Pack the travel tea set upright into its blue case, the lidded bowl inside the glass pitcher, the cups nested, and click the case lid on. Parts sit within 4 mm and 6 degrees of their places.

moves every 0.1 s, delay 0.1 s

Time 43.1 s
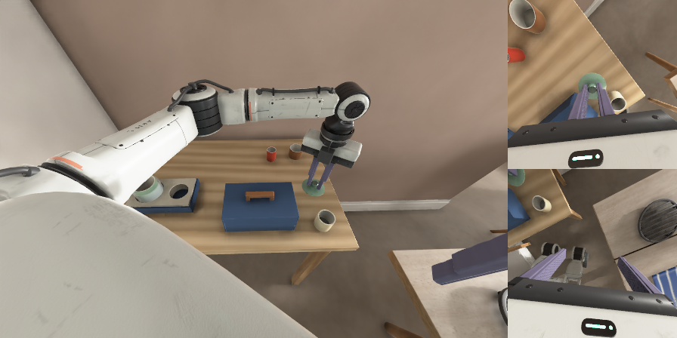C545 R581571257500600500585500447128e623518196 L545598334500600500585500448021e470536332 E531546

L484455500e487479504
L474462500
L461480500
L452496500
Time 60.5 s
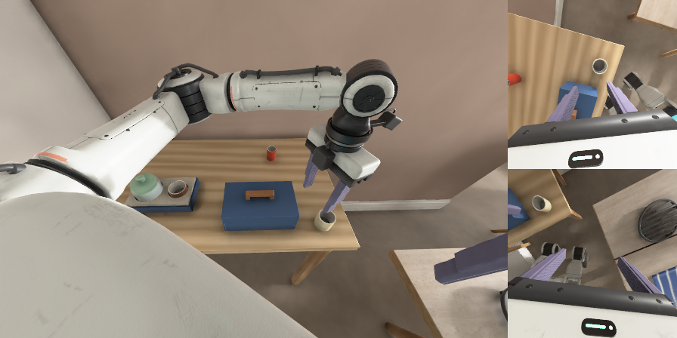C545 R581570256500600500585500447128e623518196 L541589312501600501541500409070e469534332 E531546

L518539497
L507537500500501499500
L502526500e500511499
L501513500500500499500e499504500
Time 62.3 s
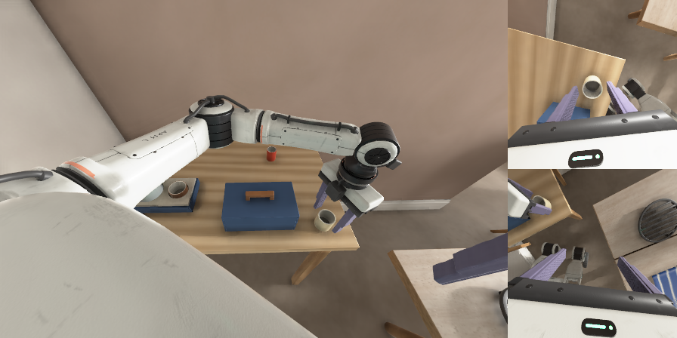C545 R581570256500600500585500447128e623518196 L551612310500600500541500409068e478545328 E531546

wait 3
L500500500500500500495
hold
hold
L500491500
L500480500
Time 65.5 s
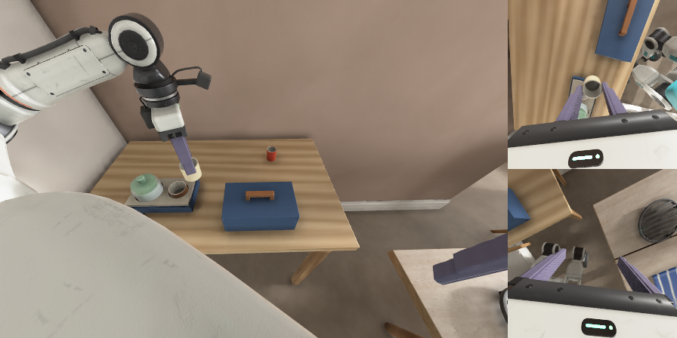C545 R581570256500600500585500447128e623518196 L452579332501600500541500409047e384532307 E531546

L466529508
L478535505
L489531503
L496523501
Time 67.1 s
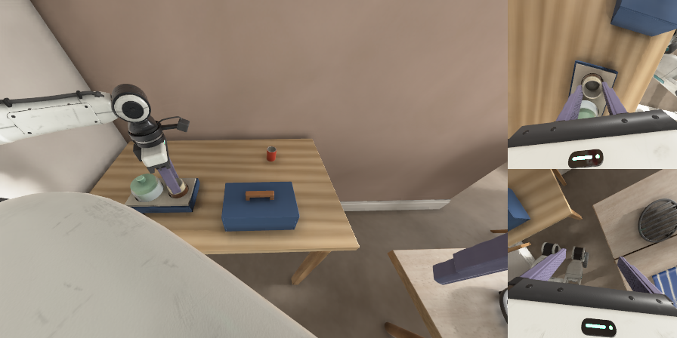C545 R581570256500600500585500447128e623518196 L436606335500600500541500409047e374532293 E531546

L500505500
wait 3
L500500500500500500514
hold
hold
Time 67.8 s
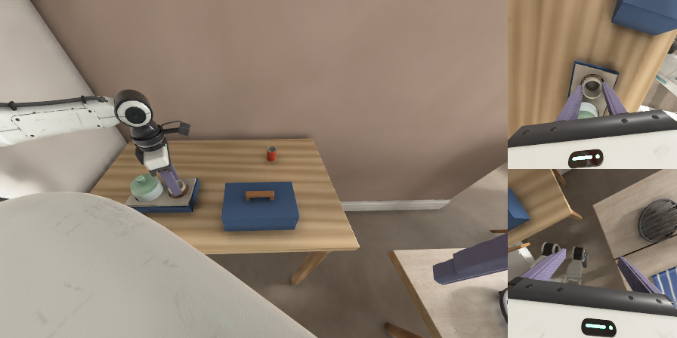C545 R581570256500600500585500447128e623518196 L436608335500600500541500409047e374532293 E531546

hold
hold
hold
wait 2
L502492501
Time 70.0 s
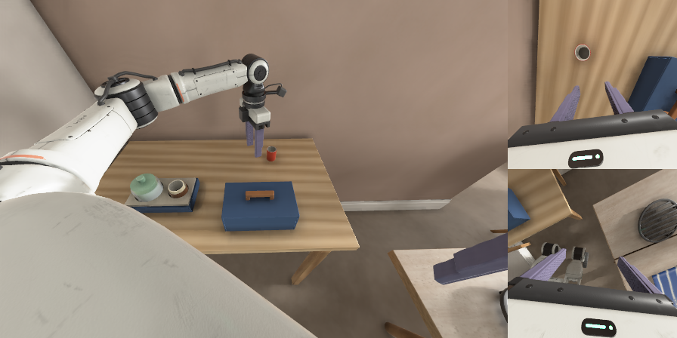C545 R581570256500600500585500447128e623518196 L503601376500600499541499409061e440538336 E531546

L539509525
L529511519
L517511513
L506508507
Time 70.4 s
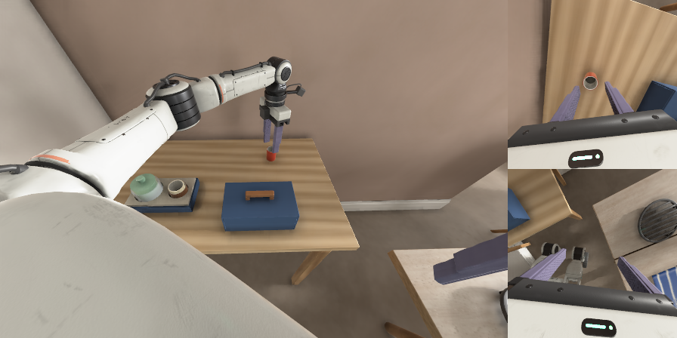C545 R581570256500600500585500448128e623518196 L516605384500600499541499409061e460539334 E531546

hold
hold
hold
L500505501
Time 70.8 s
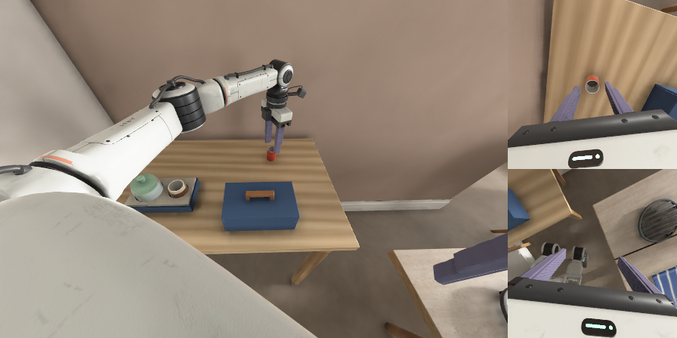C545 R581570256500600500585500447128e623518196 L516606384500600500541500409061e460539334 E531546

L500509501e501499500
L500510500e501502500
L500508500e500504500
L500506500
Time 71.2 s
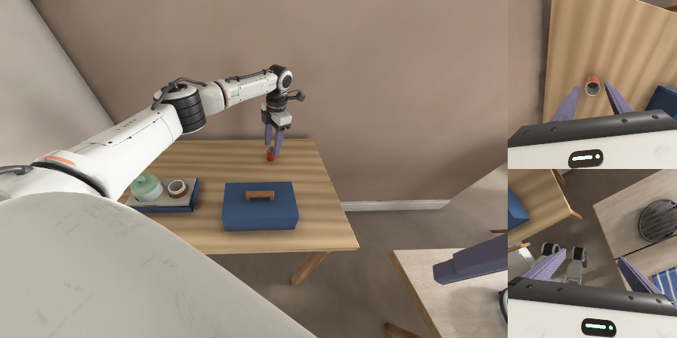C545 R581571256500600500585500447128e623518196 L516610384500600500541500409061e461541334 E531546

hold
L500500500
L500500500500500500475
hold
hold
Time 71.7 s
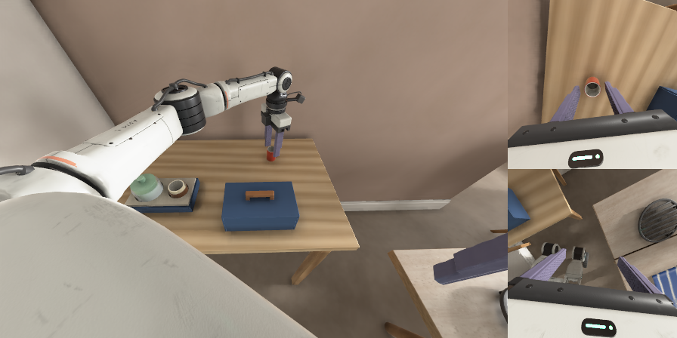C545 R581570256500600500585500447128e623518196 L516611384500600500541500409061e461541334 E531546

hold
hold
hold
L500500500500500500495
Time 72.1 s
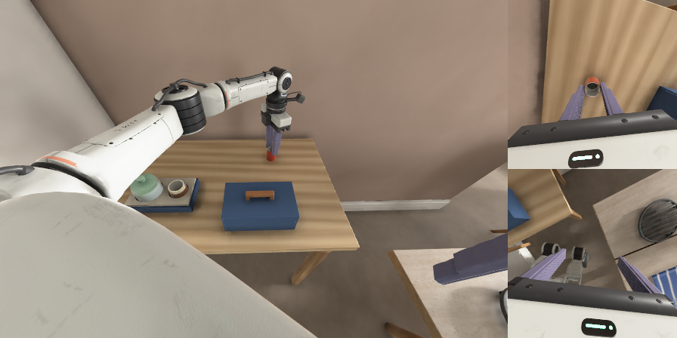C545 R581570256500600500585500447128e623518196 L516611384500600500541500409039e461541334 E531546

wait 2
L496493498
L491485494
L479481487
L467482480
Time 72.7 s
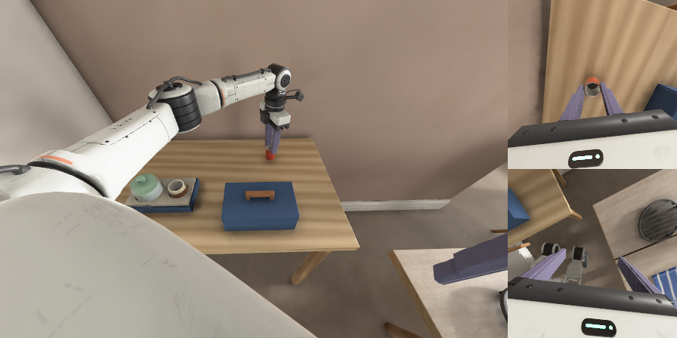C545 R581570256500600500585500448128e623518196 L515607383500600500541500409039e457540335 E531546

L459484476
L457486473e446493497
L456487472
L456487472
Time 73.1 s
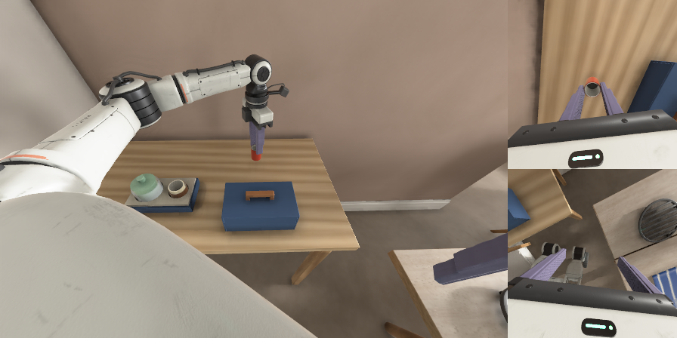C545 R581570256500600500585500447128e623518196 L498600373500600501541501409039e433537335 E531546

L456489473
L455490473
L456490472
L456491472
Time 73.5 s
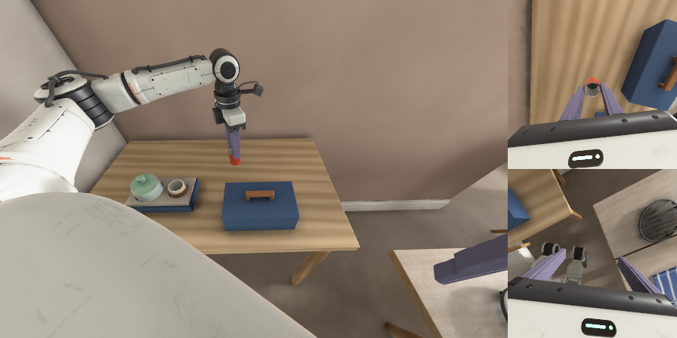C545 R581570256500600500585500447128e623518196 L479595362500600501541501409039e411536329 E531546

L455491473
L455492472
L455493472
L456495473
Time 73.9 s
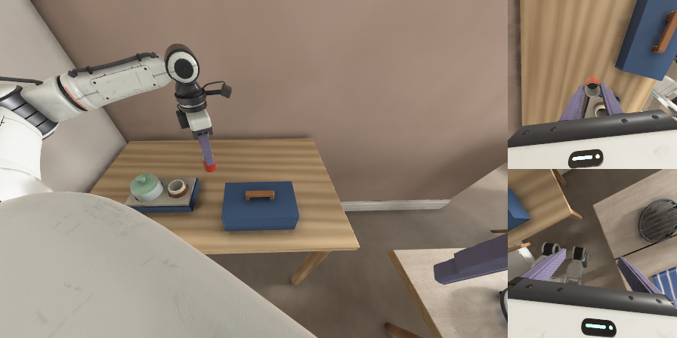C545 R581570256500600500585500447128e623518196 L457591348500600501541501409039e388534312 E531546

L457498474
L460502475
L471507482
L483511490
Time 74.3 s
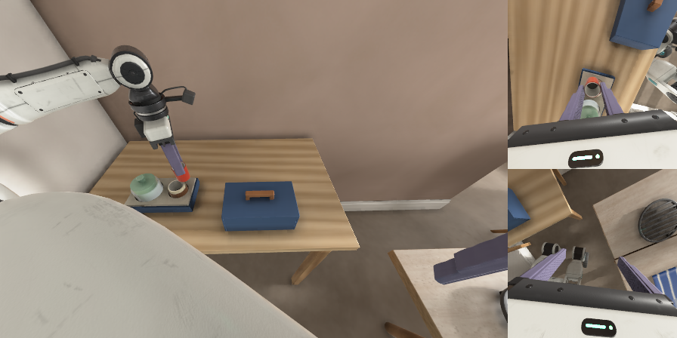C545 R581570256500600500585500447128e623518196 L439590337500600501541500409039e375532295 E531546

L493508496
L498502499
hold
hold
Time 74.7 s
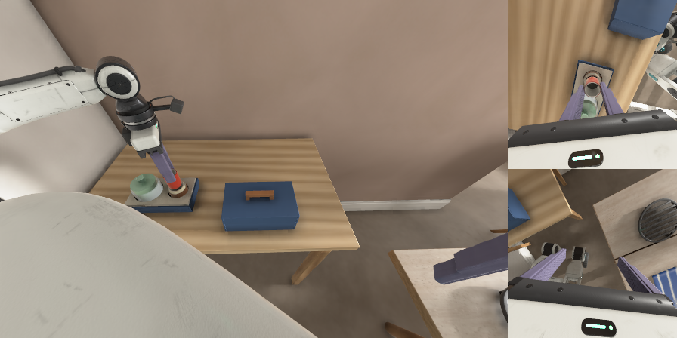C545 R581570256500600500585500447128e623518196 L436593335500600500541500409039e374532293 E531546

L500502500
L501505500
L501509500
L500512500
L500514499
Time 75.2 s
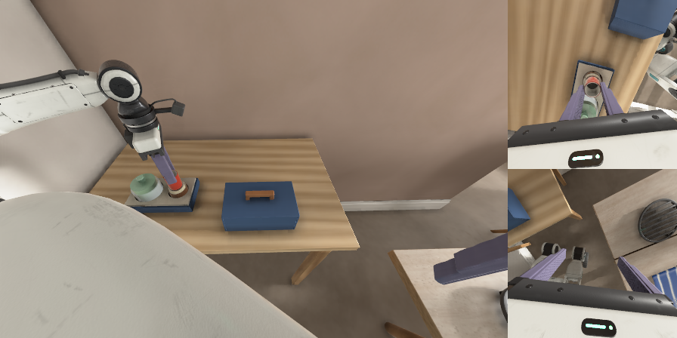C545 R581570256500600500585500447128e623518196 L436596335500600500541500409039e374532293 E531546

L500515500
L500515500
L500513500
L500510500
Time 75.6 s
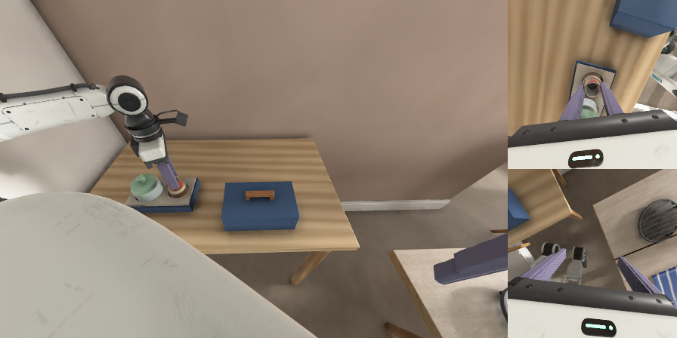C545 R581570256500600500585500447128e623518196 L436603335500600500541500409039e374532293 E531546

L500506500
hold
hold
L500500500
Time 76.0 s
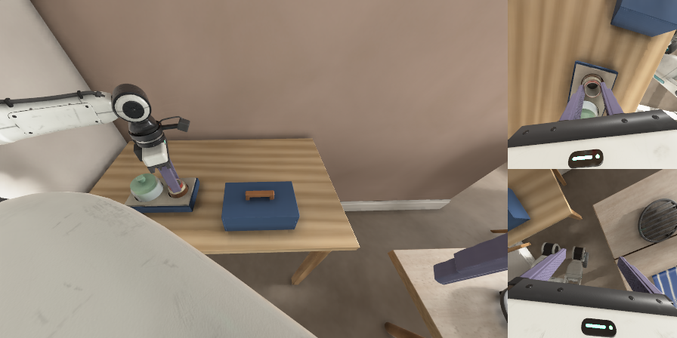C545 R581570256500600500585500447128e623518196 L436605335500600500541500409039e374532293 E531546

hold
L500500500500500500514
hold
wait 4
L501491500
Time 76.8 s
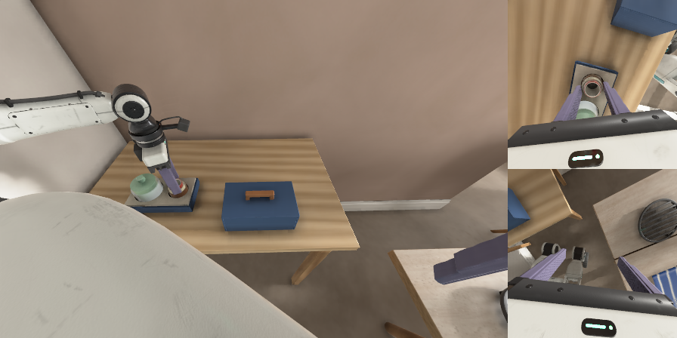C545 R581570256500600500585500447128e623518196 L436605335500600500541500409053e374532293 E531546

L504482499500501500491
L517476496500503500500
L531474493500505500500
L541479491500507500500
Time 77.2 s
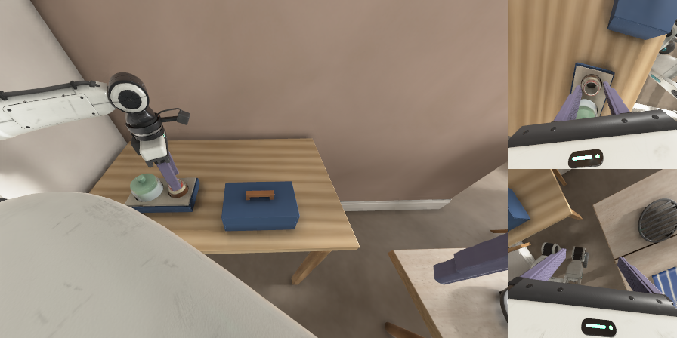C545 R581570256500600500585500447128e623518196 L439598335500600500539500408053e375532295 E531546

L546485489499508500500
Re500499500 L549489489499508500500e533500541
L550492489500508500500
L550494489500509500500
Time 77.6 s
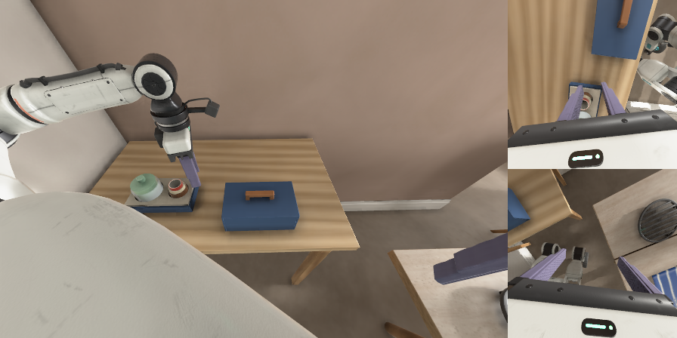C545 R581570256500600500585500447128e623518196 L462590329500600500526500404044e392534316 E531546

L550496488499509499500
L551497489500508499500
Re500501500 L550498489500508499500e550497526
L548500489500508499500e549495520
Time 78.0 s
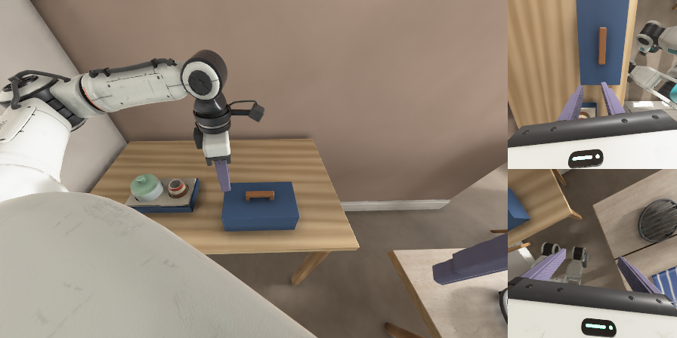C545 R581571256500600500585500447128e623518196 L484589324499600500513500401044e413533330 E531546

L545503490500508499500
L533507492500506499500
L520510495500504499500
L508507498
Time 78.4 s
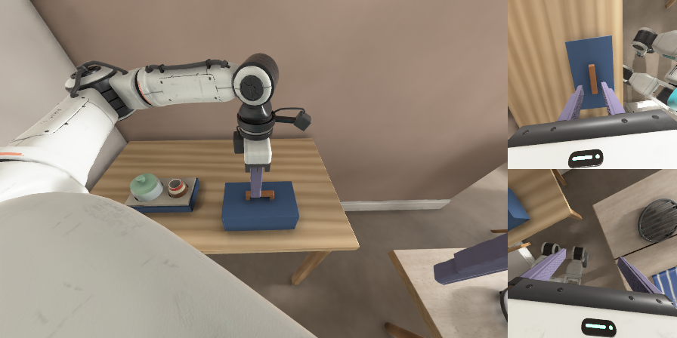C545 R581570256500600500585500447128e623518196 L501590320499600500503500400044e429534335 E531546

hold
L500500500
hold
L500501500
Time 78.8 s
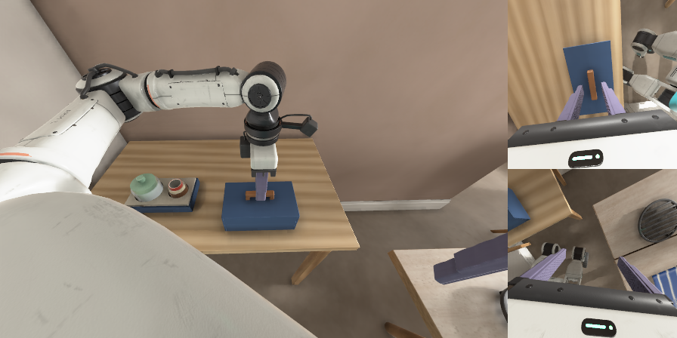C545 R581570256500600500585500447128e623518196 L502591320500600500502500400044e429534335 E531546

L500505500
L500509500
L500511501
L500512501
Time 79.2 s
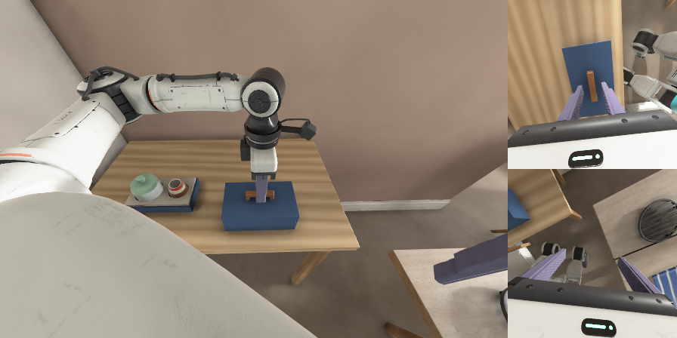C545 R581570256500600500585500447128e623518196 L502595320500600500502500400044e429535335 E531546

L500512500
L500510500
L500506500
hold
